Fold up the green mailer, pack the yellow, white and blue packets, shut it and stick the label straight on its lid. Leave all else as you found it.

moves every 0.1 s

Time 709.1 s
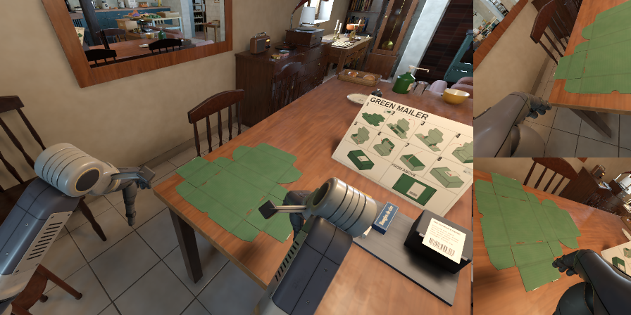C538 R534615330500600500498500600096t515488623i521606624m504606625r487607622l472604602e495609261 L438609345500600500501500400096t515512623i521394624m504394625r487393622l472396602e394605275 E499537

R501500499 L501499499
B502503497
B506510489
B512519477
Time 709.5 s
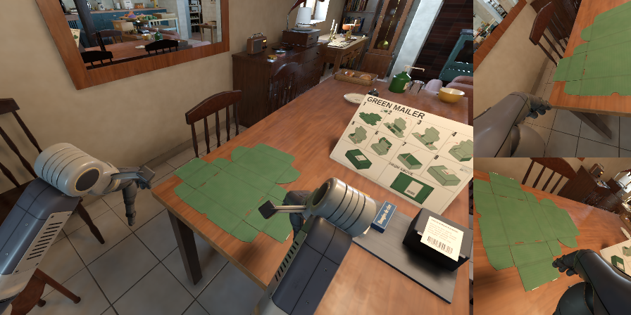C538 R534616331500600500498500600096t515488623i521606624m504606625r487607622l472604602e495610261 L437608345500600500502500400096t515512623i521394624m504394625r487393622l472396602e394605274 E499537

B518528466
B524536457
B528542450
B532547443
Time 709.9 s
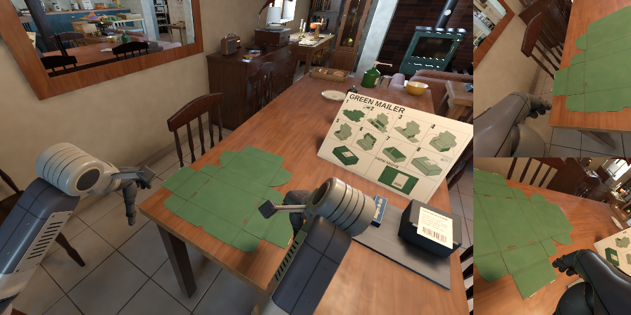C538 R534616331500600500498500600096t515488623i521606624m504606625r487607622l472604602e497609260 L438609345500600500502500400096t515512623i521394624m504394625r487393622l472396602e396605271 E499537

B535551438
B537553436
B537553435
B535551437
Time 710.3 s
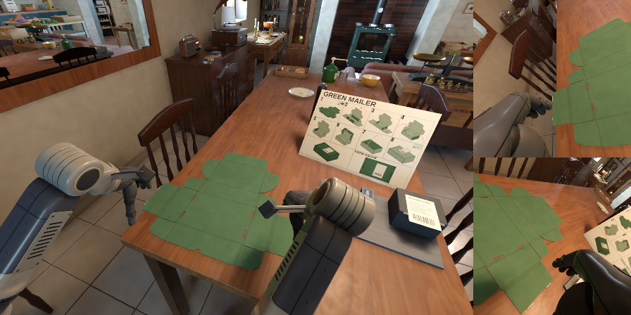C538 R534616331500600500498500600096t515488623i521606624m504606625r487607622l472604602e498609259 L438609345500600500502500400096t515512623i521394624m504394625r487393622l472396602e397605270 E499537

B533548440
B530544446
B526539453
B521532462
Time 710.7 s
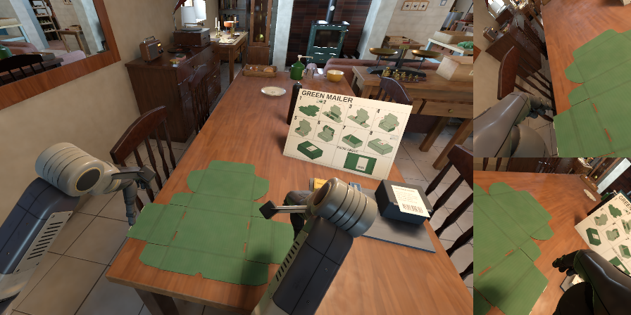C538 R535616330500600500498500600096t515488623i521606624m504606625r487607622l472604602e496609261 L438609345500600500501500400096t515512623i521394624m504394625r487393622l472396602e395605275 E499537

B515523472
R502499498 B509514483
hold
hold
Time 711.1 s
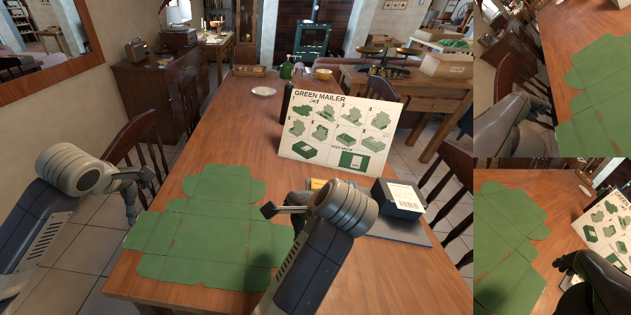C538 R535616330500600500498500600096t515488623i521606624m504606625r487607622l472604602e496609260 L439609344500600500501500400096t515512623i521394624m504394625r487393622l472396602e395605274 E499537

hold
hold
hold
R500500500 L500500500 E499503
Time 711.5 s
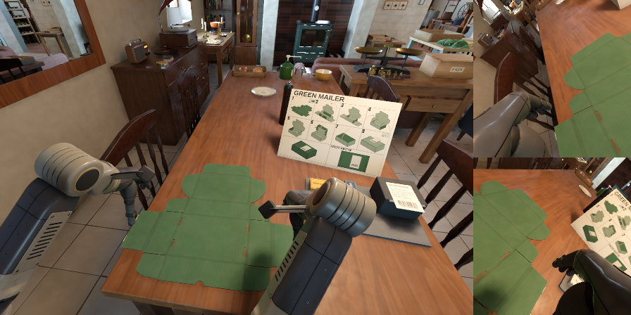C538 R534616330500600500498500600096t515488623i521606624m504606625r487607622l472604602e495609261 L438609345500600500502500400096t515512623i521394624m504394625r487393622l472396602e395605275 E499538

E493521
E483550
E475575
E473581
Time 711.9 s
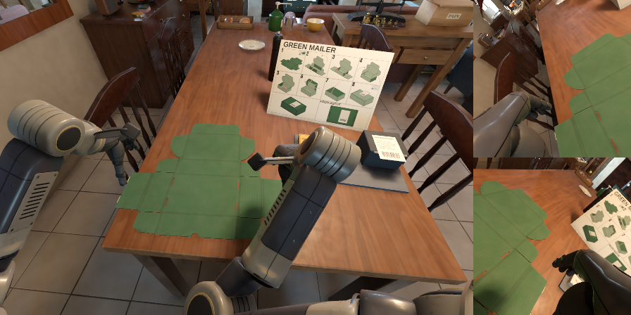C551 R527611335500600500491500600096t515488623i521606624m504606625r487607622l472604602e493605263 L430604342500600500509500400096t515512623i521394624m504394625r487393622l472396602e391601269 E494550

E478565
hold
hold
hold
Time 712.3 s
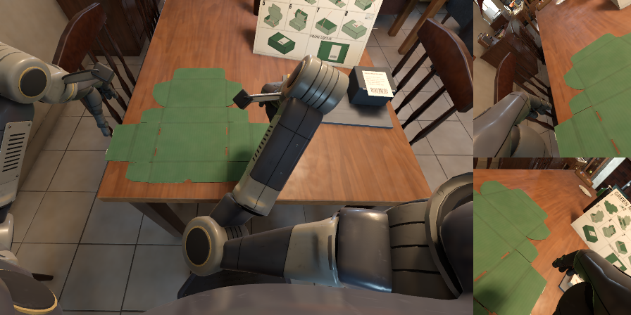C561 R520608339500600500485500599096t515488623i521606624m504606625r487607622l472604602e491602265 L423601341500600500515500401096t515512623i521394624m504394625r487393622l472396602e389597265 E491560

hold
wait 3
R501499500
R500497503502499500500
R499493508504498500500e502501506
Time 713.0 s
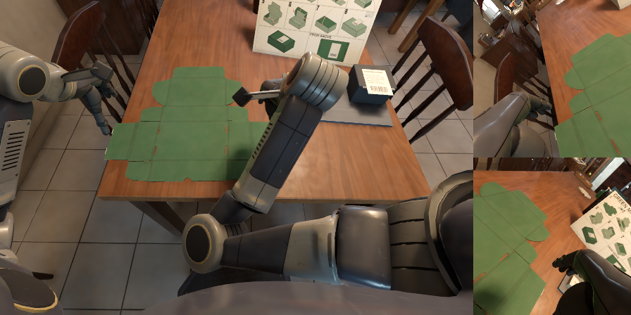C561 R520607340500600502484498599096t515488623i521606624m504606625r487607622l472604602e491602265 L423601340500600500515500401096t515512623i521394624m504394625r487393622l472396602e389597265 E491560

R498488513506498500500e505503511
R496483519508496500500e507504515
R494479524510495500500e509504518
R493475527512494500500e511505521
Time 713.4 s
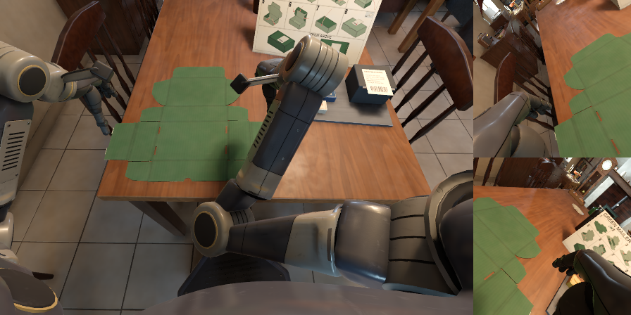C561 R517599351500599515478486596096t515488623i521606624m504606625r487607622l472604602e494603272 L423601340500600500515500401096t515512623i521394624m504394625r487393622l472396602e389597265 E491560

R492472529514492499500e514506523
R491470530515490498500e517506525
R489470530515490497500e521507527
R488471528514489496500e525508527
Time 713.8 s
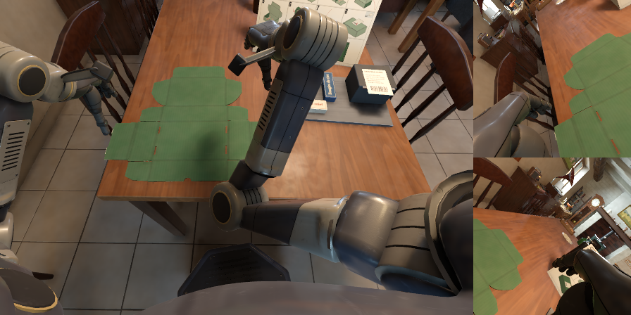C561 R513585365501593536463467587096t515488623i521606624m504606625r487607622l472604602e501605283 L423601340500600500515500401096t515512623i521394624m504394625r487393622l472396602e389597265 E491560

R486475526513488495500e528508526
R485480524512487494500e531508525
R484488521510486493500e534508524
R485497518507486493500e536508521
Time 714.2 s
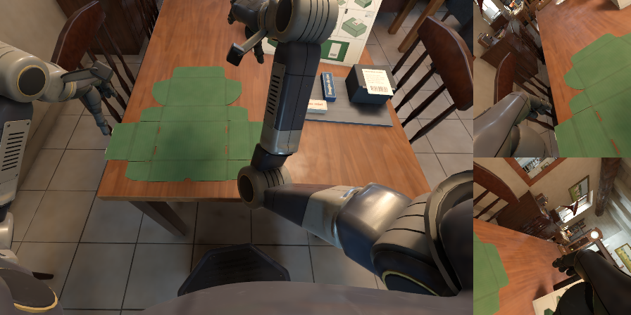C561 R505578376502587550442460571096t515488623i521606624m504606625r487607622l472604602e515608294 L423601340500600500515500401096t515512623i521394624m504394625r487393622l472396602e389597265 E491560

R486505516504486493500e538507518
R488514513502487493500e540506515
R491523511499488493500e540507511
R495531508496488494500e539506508
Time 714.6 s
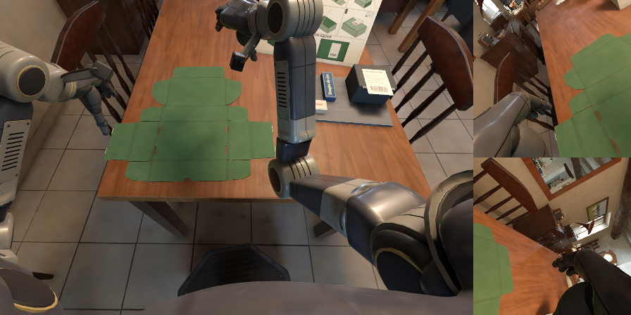C561 R500586382503586551425468558096t515488623i521606624m504606625r487607622l472604602e532611301 L423601340500600500515500401096t515512623i521394624m504394625r487393622l472396602e389597265 E491560

R499536505494489495500e538505505
R502539503493491496500e535505502
R505540500492493497500e532504499
R507540498491494498500e530503498
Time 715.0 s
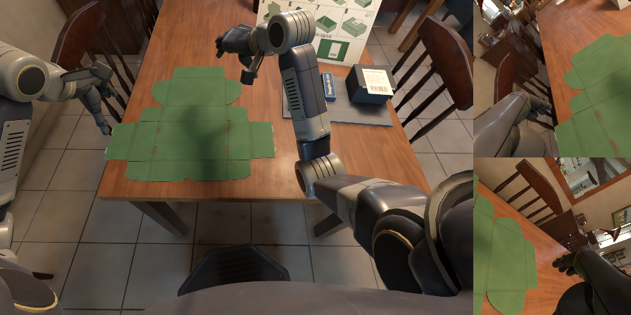C561 R501604383503591540417480551096t515488623i521606624m504606625r487607622l472604602e547613302 L423601340500600500515500401096t515512623i521394624m504394625r487393622l472396602e389597265 E491560

R509538496490495499500e527502497
R510535495491497499500e523501496
R510530494492498500500e519501496
R508525494493499500500e515501496
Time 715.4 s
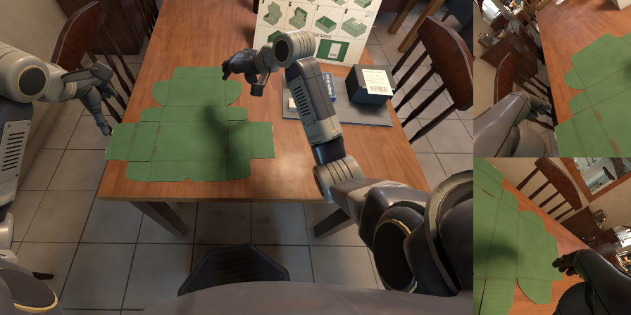C561 R505619380502596528414487550096t515488623i521606624m504606625r487607622l472604602e558614300 L423601340500600500515500401096t515512623i521394624m504394625r487393622l472396602e389597265 E491560

R507519495495499500500e511501498
R505512497496499500500e507500499
R503505498e503499500
hold
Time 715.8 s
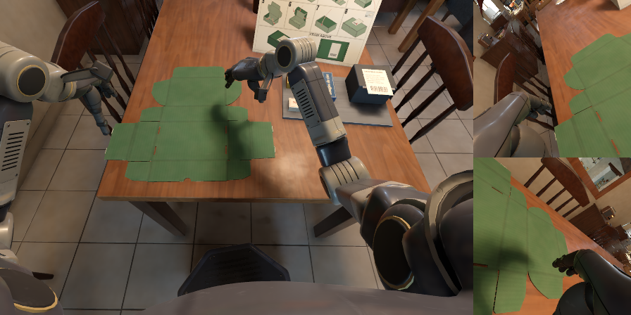C561 R507624379502597523414490549096t515488623i521606624m504606625r487607622l472604602e561615299 L423601340500600500515500401096t515512623i521394624m504394625r487393622l472396602e389597265 E491560

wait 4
R501499498
hold
R501499499
hold
hold
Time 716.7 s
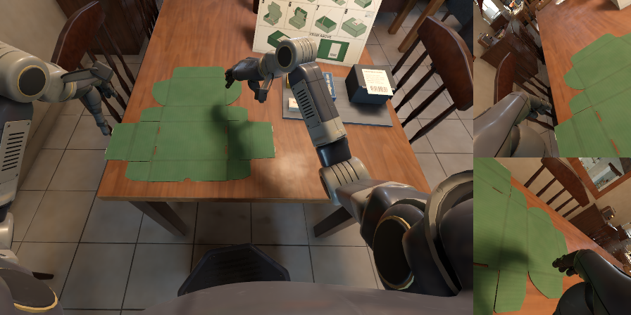C561 R507624379502597523414490549096t515488623i521606624m504606625r487607622l472604602e561615298 L423601340500600500515500401096t515512623i521394624m504394625r487393622l472396602e389597265 E491560

hold
Li499500500m500510500r500504501
Li497500500m500534493r500524499l501512505
Li495500500m501555471r501557481l504543504
Li495500500m502548457r502559455l507562480
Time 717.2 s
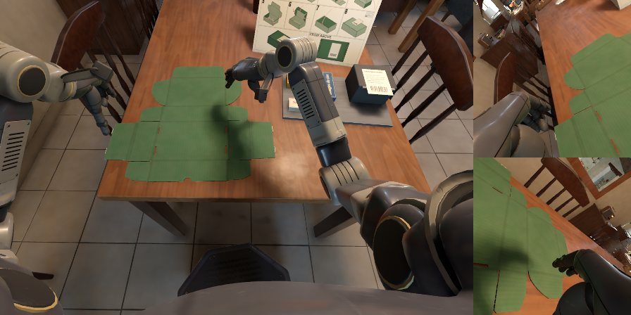C561 R507624379502597523414490549096t515488623i521606624m504606625r487607622l472604602e561615298 L423601340500600500515500401084t515512623i518395624m504431616r487424619l473413608e389597265 E491560

Lm502526462r503537450l505549456
Lr501510468l502521458
Lm500502493r501501489l500501477
Lm500500495l501500495
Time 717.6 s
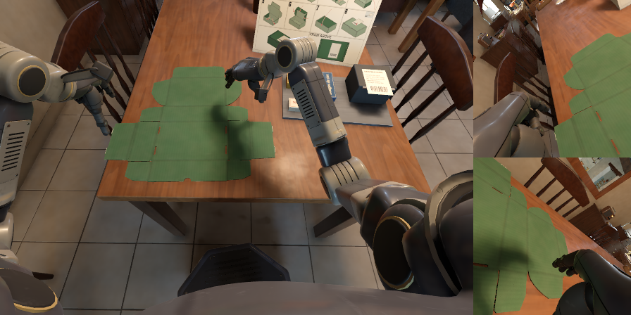C561 R507624379502597523414490549096t515488623i521606624m504606625r487607622l472604602e561615298 L423601340500600500515500401072t515512623i515395624m506457578r490460570l478461562e389597265 E491560

Lr500500496l501499497
Ri499500500m500495500r500499500
Ri497500500m500471496r500482501l500495503 Lr500500498l500500498
Ri495500500m501447477r501452490l503467506 Lr500499499l500500499
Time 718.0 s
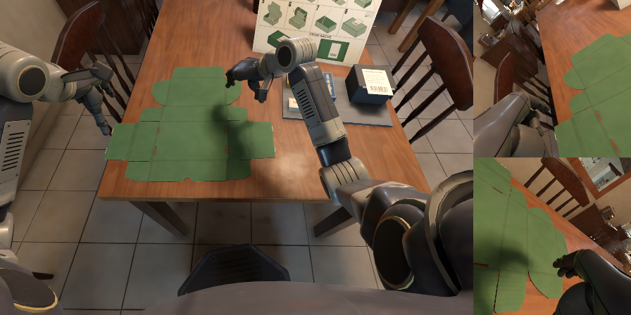C561 R507624379502597523414490549093t515488623i519606624m504586623r488594623l472601604e561615298 L423601340500600500515500401072t515512623i515395624m506456574r490460567l479461560e389597265 E491560

Rm502448460r502438461l507440489
Ri497500500m502470456r502457450l507443460
Rm501490472l502472455
Rm500499489r501498481
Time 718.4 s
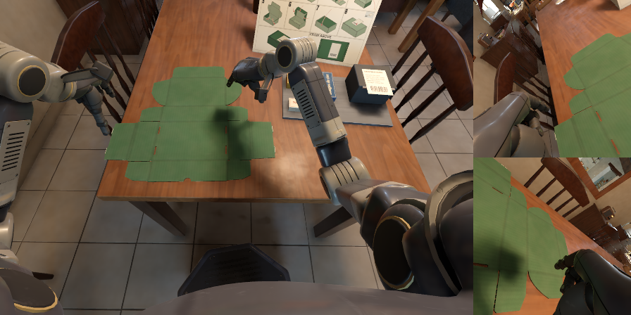C561 R507624379502597523414490549072t515488623i515605624m506544576r490540573l478538566e561615298 L423601340500600500515500401072t515512623i515395624m506456574r490460566l479461560e389597265 E491560

Rm500499497l500502489
Rt500501500i500497501r500500495 Lt500499500i500502501
R500508499500500501500t500509501i500487501 L504503500500505500500t500491502i500515502
R501521499t500514501i500484499 L511508503500512500500t500488501i500517499
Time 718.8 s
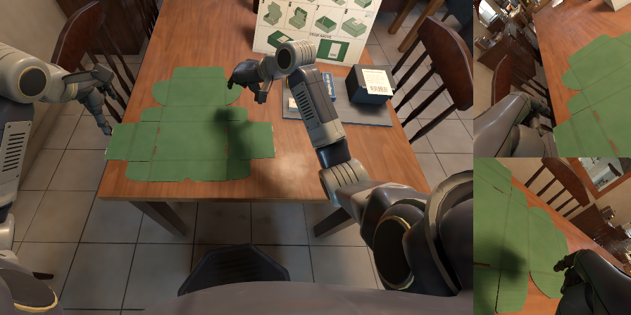C561 R507626379501597523414489549061t515493624i515596625m506543575r490540566l478539560e561615298 L424602341500600500509500400062t515507624i515405626m506456574r490459566l479461560e389598265 E491560

R501529499t500514499i500487495 L515511505499516499500t500486499i500513496
R500530499t500512493i500488485 L515513505499518499500t500489495i500510486
R500522499t500513485i500490484 L515513504499518499500t500489489i501509484
R501509499t501513491i500497500m500500499l501500499 L515512504499518499500t500489484i500503492
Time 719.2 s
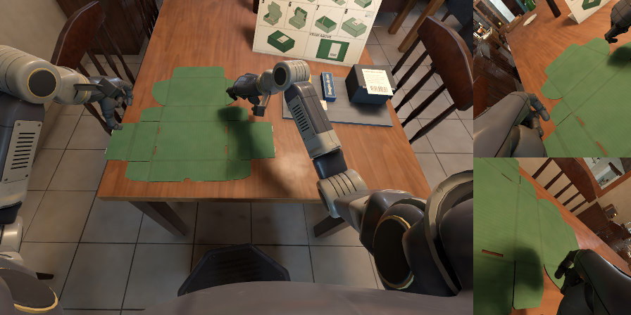C561 R507638379501597523414489549034t516512614i515579610m506543575r490540566l478539560e560619293 L431608343501600497482498402037t516490617i516421610m506456574r490459566l479461560e391600264 E491560

R501501499t501517495i502488498m500500497r500500497l501500498 L516512504499518499500t500493492i500499500
Rt500501494i501499496m500501500r501500500l501500500 L516513504500517499500t500491498i501509497m500500498r500500499l500500499
Rt500506496i501492494m500500499r500500499l500500499 L515513505500517499500t500499497i500503496m500500499r500501500l501500500e502500504
Rt501515492i502486491m500500497r500501498l500500498 L515512505499518499500t500495498i500505499m500500499r500500499l500500499
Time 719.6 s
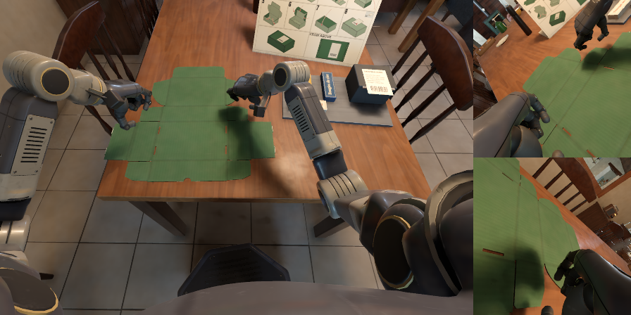C561 R507638379501597523414489549024t516520609i516574609m506544573r490540565l479539559e560619292 L437613345501600496459497409026t516482611i516426608m506456573r490460566l479461559e392601266 E491560

Rt500496498i499504499m500500501r500500501l500500501 L515512504499518499500t500502497i500496500m500500501r500500501l500500501
Rr500500502 L515512504499517499500
Rm500500502 L515512505499517499500
Rm500500501 L515512505499517499500
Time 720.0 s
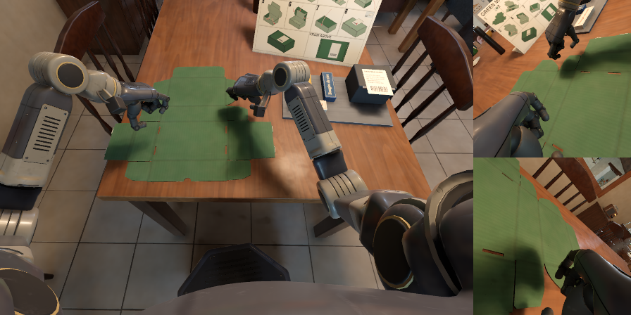C561 R507638379501597523414489549029t516517607i516578608m506544574r490540566l479539560e560619292 L444620348501600493434496425030t516484608i516422608m506456574r490460566l478461560e394601270 E491560

Ri500501500 L515513504500517499500
L515513504500518499500
L515512504499518499500
L515512505499517499500
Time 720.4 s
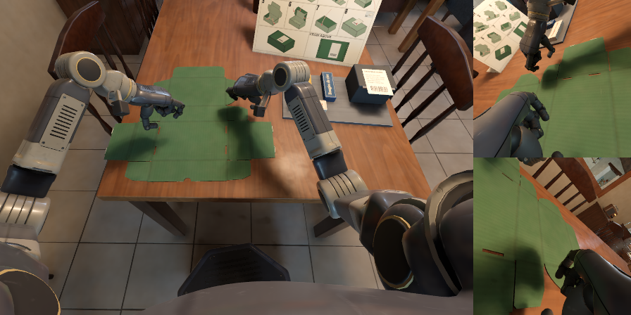C561 R507638379501597523414489549030t516516607i516578608m506544574r490540566l479539560e560619292 L450626350500600492416496446030t516484608i516422608m506456574r490460566l478461560e398600275 E491560

L515512505499517499500
L515513504499517499500e509492517
L511523503500513499500
L504538501
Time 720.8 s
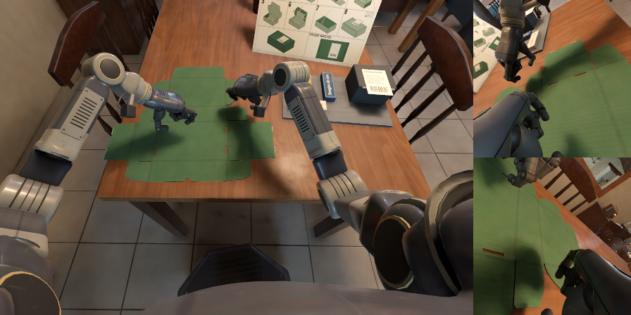C561 R507638379501597523414489549030t516516607i516578608m506544574r490540566l479539560e560619292 L456635352500600491406497466030t516484608i516422608m506456574r490460566l478461560e402599281 E491560

L501534499
L500515498
hold
L500499499
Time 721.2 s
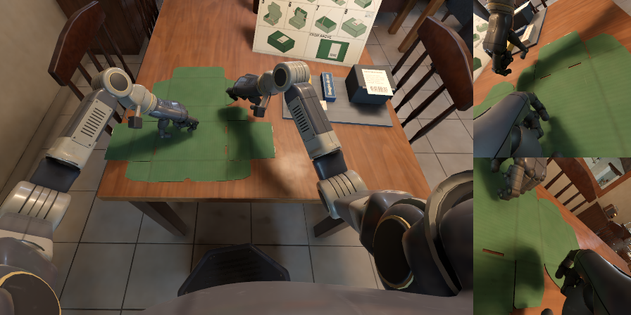C561 R507638379501597523414489549030t516516607i516578608m506544574r490540566l479539560e560619292 L456642351500600491406497466030t516484608i516422608m506456574r490460566l478461560e404602279 E491560

hold
R500502499 L500503500
R501507498 L500509499
R501507498 L501513499
R501503499 L501513499
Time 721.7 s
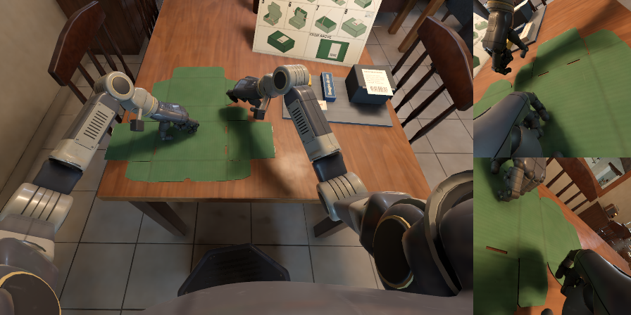C561 R507640379501597523414489550030t516516607i516578608m506544574r490540566l479539560e560620291 L456645352500600491406497465030t516484607i516422607m506456574r490460566l478461560e405604279 E491560

L500511499
L500511498499501501500i499499501
Lt500501500
hold
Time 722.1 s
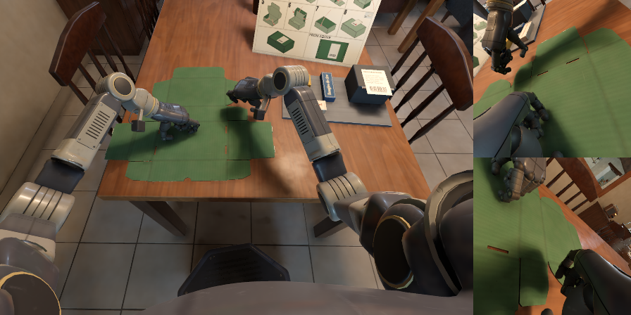C561 R507640379501597523414489550030t516516607i516578608m506544574r490540566l479539560e560620292 L456646353500600491406497466030t516484607i516422606m506456574r490460566l478461560e405604280 E491560

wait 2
Li499499502
R500500501
hold
Li499499503
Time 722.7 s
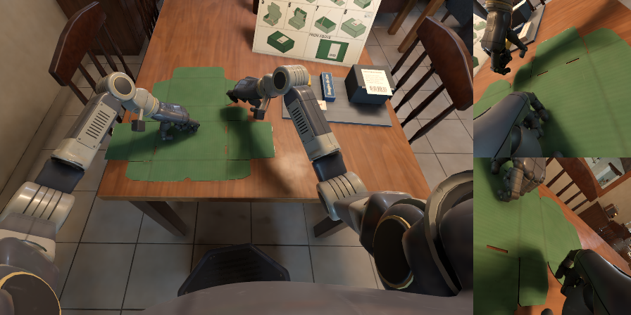C561 R507640380501597523414489549030t516516607i516578608m506544574r490540566l479539560e560620292 L456646353500600491406497466030t516484607i516423607m506456574r490460566l478461560e405604280 E491560

Lt500501500i499498503
hold
R500503500
R500512500
R500519499
R498513499 Li499497503
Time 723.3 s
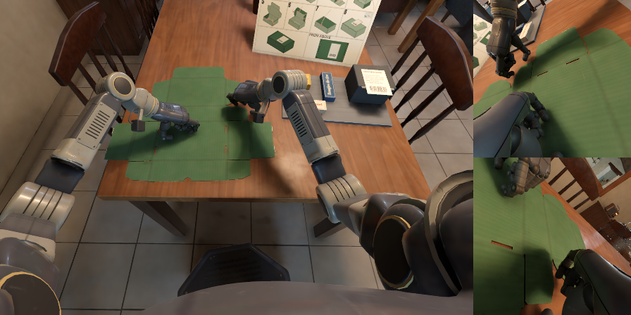C561 R507644380501597523414489549030t516516607i516578608m506544574r490540566l479539560e560621290 L456646353500600491406497466030t516484607i516423607m506456574r490460566l478461560e405604280 E491560

R496505500 Li498497503
R493503500
R491503500 Li498496504
R491502500t501499500
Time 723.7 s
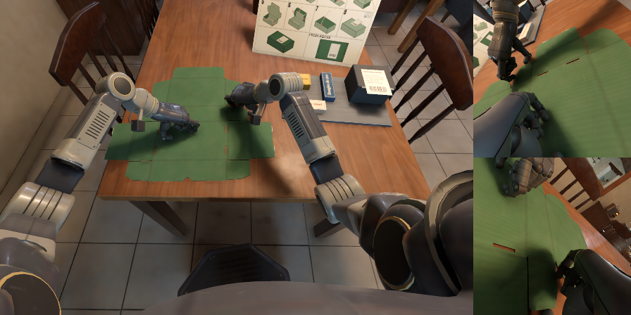C561 R505645380501597523414489549030t515516607i516578608m506544574r490540566l479539560e559621291 L456646353500600492406497466030t516484607i516423607m506456574r490460566l478461560e405604280 E491560

R493501499
R495500499
R495498499t503501500 Li498495503
R495495499 Li498494503
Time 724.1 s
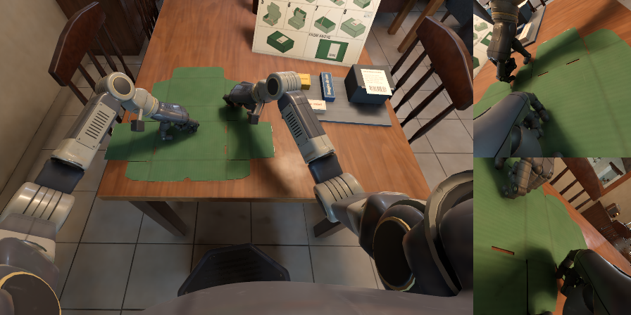C561 R504645380501597523414490549032t514514608i516578608m506544574r490540566l479539560e558621292 L456646353500600492406497466030t516485607i516423607m506456574r490460566l478461560e405604280 E491560

R495491499t504502499
R492483499t504503498
R487477499 Li498494504
R480476499t505504498 Li498493504
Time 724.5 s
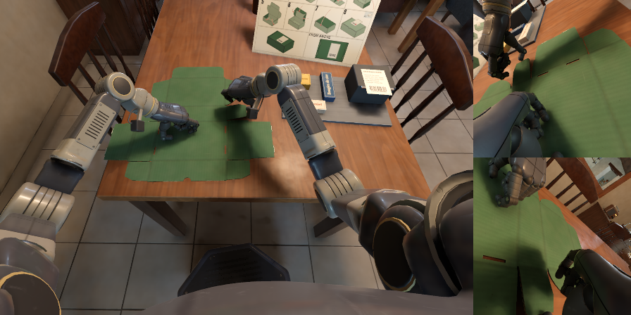C561 R502638380501597524414489549033t514513608i516578608m506544574r490540566l479539560e558619294 L455646353500600492406497466030t516485607i516423607m506456574r490460566l478461560e404604280 E491560

R472479498t505504498 L500511498
R467486499t500501500
R463495500t498499500 Li498493504
R463506500 Lt499501501
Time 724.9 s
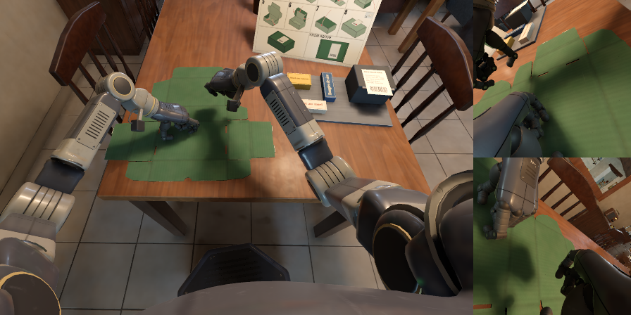C561 R488633379501597523414489549029t517517607i516578608m506544574r490540566l479539560e553615300 L456646353501600492406498466030t516484607i516422607m506456574r490460566l478461560e405604280 E491560

R466516500 Li498492504
R473525500t499499500
R481529500
R491519499
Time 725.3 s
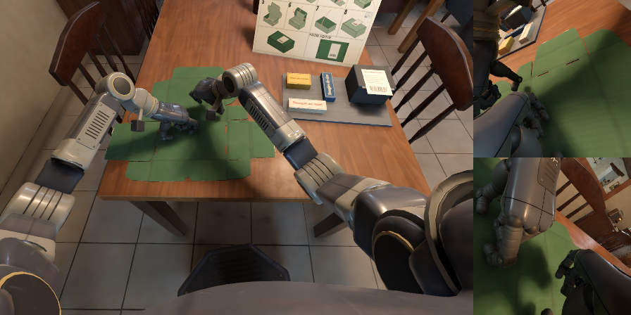C561 R476642379501597523414490549030t516516607i516578608m506544574r490540566l479539560e547615301 L456646353501600492406498466030t516484607i516422607m506456574r490460566l478461560e405604280 E491560

hold
Lt499501500i498491504
hold
hold
hold
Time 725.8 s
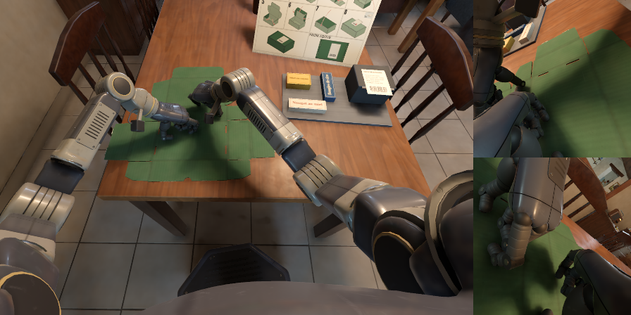C561 R475644379501597523414489549030t516516607i516578608m506544574r490540566l479539560e547615300 L456646353501600492406498466030t516484607i516422607m506456574r490460566l478461560e405604280 E491560

R500501501
Li498490504
hold
R501500500
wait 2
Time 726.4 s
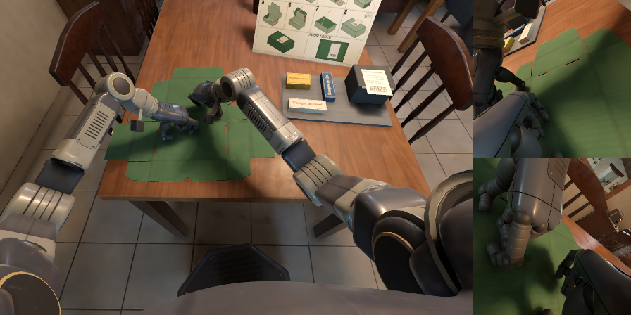C561 R475644379501597523414489549030t516516607i516578608m506544574r490540566l479539560e547615300 L456646353501600492406498466030t516484607i516422607m506456574r490460566l478461560e405604280 E491560

R506491500
R513476500e509497506 Li497489504
R527474501 Lt499502501
R542485501
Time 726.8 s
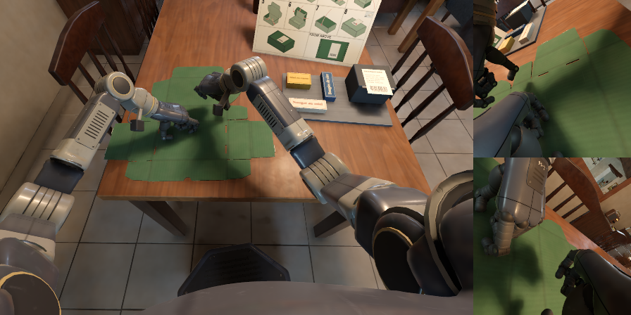C561 R484635379501597524414489550030t516516607i516578608m506544574r490540566l479539560e551615301 L456645353501600492406498466030t516484607i516422607m506456574r490460566l478461560e405604280 E491560

R551493502
R553495502
R544505501499499500500
R529521500
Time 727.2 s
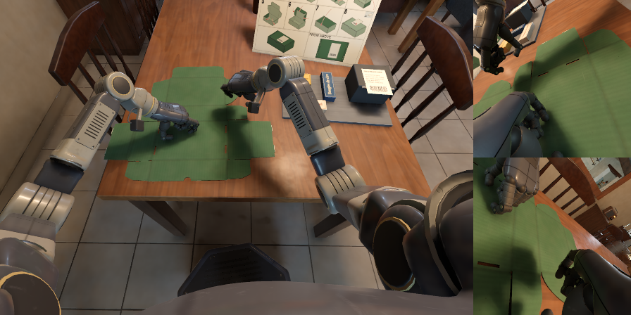C561 R504636380500597523413489549030t516516607i516578608m506544574r490540566l479539560e559618295 L456645353501600492406498466030t516484607i516422607m506456574r490460566l478461560e405604280 E491560

R515522501 Li497489504
R506510501 Li497488504
R501502500 Lt499503500
hold
hold
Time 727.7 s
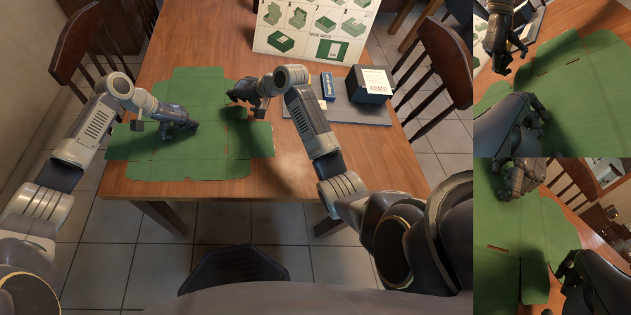C561 R507640380501597523413489549030t516516607i516578608m506544574r490540566l479539560e560620293 L456645353501600492406498466030t516484607i516422607m506456574r490460566l478461560e405604280 E491560

hold
R500511500
R499520500
R498515500
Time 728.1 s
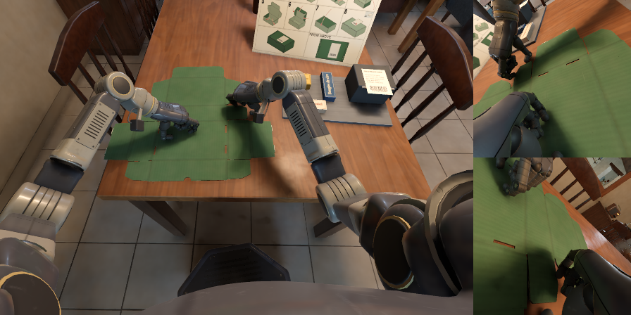C561 R506645380501597523413489549030t516516607i516578608m506544574r490540566l479539560e560621291 L456645353501600492406498466030t516484607i516422607m506456574r490460566l478461560e405604280 E491560

R496505501
R493504500 Li497487504
R491503500
R491503500
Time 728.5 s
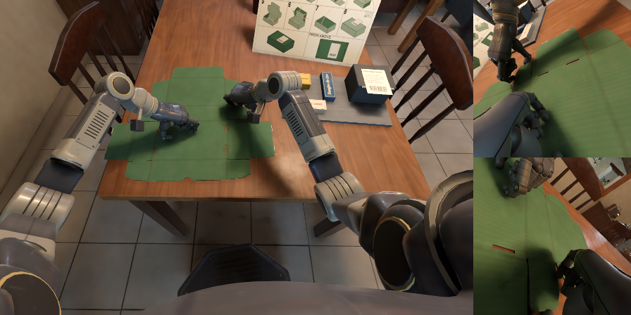C561 R504645380501597523413490549031t515515607i516578608m506544574r490540566l479539560e559620292 L456645353501600492406498466030t516484607i516422607m506456574r490460566l478461560e405604280 E491560

R492502500t502499500
R493501499 Lt499503500
R495499499t503501500
R495496499
